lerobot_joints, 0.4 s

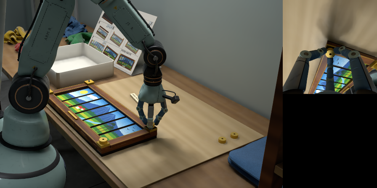R joints 23 7 125 7 38 161, 322 -143 868, 0 0 -100, -99 17 0, 21, tips 0 -17 146, 17 10 147, -16 10 146. Torso joints 177. Base. Camera -397 -1140 1561, 51 75 -43, 83 -55 2
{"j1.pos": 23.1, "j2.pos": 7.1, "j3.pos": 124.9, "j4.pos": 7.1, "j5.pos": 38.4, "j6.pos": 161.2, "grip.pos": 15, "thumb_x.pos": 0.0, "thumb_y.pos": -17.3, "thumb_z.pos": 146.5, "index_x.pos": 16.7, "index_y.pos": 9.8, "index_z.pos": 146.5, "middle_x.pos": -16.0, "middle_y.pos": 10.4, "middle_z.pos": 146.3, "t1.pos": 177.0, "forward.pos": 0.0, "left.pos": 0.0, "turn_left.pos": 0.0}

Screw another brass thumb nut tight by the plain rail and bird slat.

{"j1.pos": 23.0, "j2.pos": 6.9, "j3.pos": 125.1, "j4.pos": 6.8, "j5.pos": 38.5, "j6.pos": 135.3, "grip.pos": 23, "thumb_x.pos": 0.0, "thumb_y.pos": -24.5, "thumb_z.pos": 146.9, "index_x.pos": 22.3, "index_y.pos": 12.8, "index_z.pos": 147.0, "middle_x.pos": -22.6, "middle_y.pos": 13.6, "middle_z.pos": 146.7, "t1.pos": 177.0, "forward.pos": -0.1, "left.pos": 0.2, "turn_left.pos": 0.0}
